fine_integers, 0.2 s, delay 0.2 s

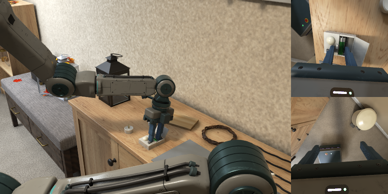R 724 -239 1021, 0 0 -100, 0 -100 0, 110. L 578 421 829, -15 -16 -98, 69 69 -22, 27. Camera 642 -521 1472, -9 89 -45, 99 10 -1
72425,-23940,102066,31401,1,-25,11000,57828,42133,82860,-11699,-28084,3146,2711

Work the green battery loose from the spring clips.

72435,-23914,102041,31401,-5,-19,11000,57936,42237,82465,-11330,-27359,5106,2689
